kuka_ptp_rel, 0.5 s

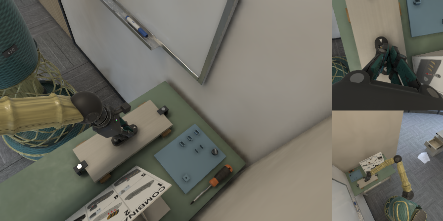R joints 129 29 46 110 107 39 23, 753 -37 865, 28 27 -92, 69 -72 0, 8. Torso joints 479. Base. Camera 971 -269 1595, -17 46 -87, 87 49 10

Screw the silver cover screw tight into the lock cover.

PTP_REL {A1 4.48, A2 -5.70, A3 -5.56, A4 1.12, A5 -3.91, A6 -1.96, A7 23.97}
GRIP(6.9)
